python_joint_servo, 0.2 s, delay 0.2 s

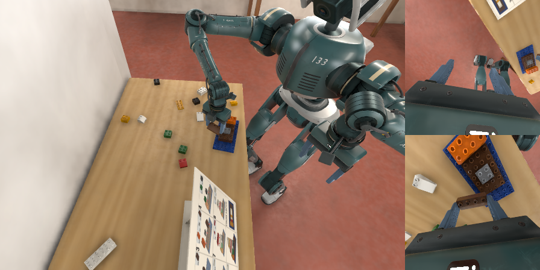R joints 99 32 -115 113 89 -69 -120, 391 -108 75, 1 -1 -100, -35 94 -1, 62. L joints 103 68 -74 118 108 -111 53, 357 298 303, 0 -1 -100, -1 -100 1, 82. Torso joints 324. Base. Camera 782 373 815, -34 -51 -79, -84 54 2
right.servo_j([1.729, 0.558, -2.010, 1.977, 1.547, -1.198, -2.102])
right.gripper.move(0.062)
left.servo_j([1.799, 1.195, -1.299, 2.059, 1.889, -1.944, 0.930])
left.gripper.move(0.082)
torso.move(0.324)
base.move(0.000, 0.000, 0.000)

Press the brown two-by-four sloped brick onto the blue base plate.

right.servo_j([1.679, 0.397, -1.964, 1.874, 1.555, -1.206, -2.489])
right.gripper.move(0.053)
left.servo_j([1.800, 1.194, -1.298, 2.059, 1.890, -1.945, 0.930])
